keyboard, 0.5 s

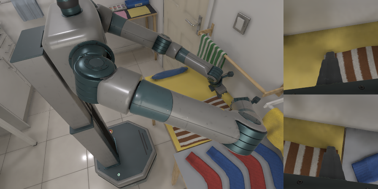R 506 863 450, 40 91 12, 29 0 -96, 0. L 441 863 658, 40 91 12, 28 0 -96, 0. Base. Camera 1641, -7 77 63, 100 9 0

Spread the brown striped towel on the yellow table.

R> a7 r17 s2 L> a8 r17 s2
